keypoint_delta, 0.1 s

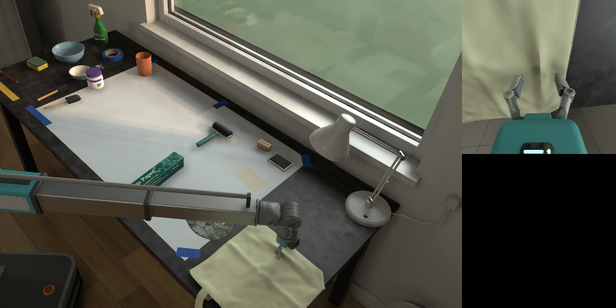R 230 1167 815, 4 100 3, 74 -5 67, 51. Camera 1196, 3 67 74, 100 -4 0

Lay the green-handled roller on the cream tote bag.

R500489500501499500501499500
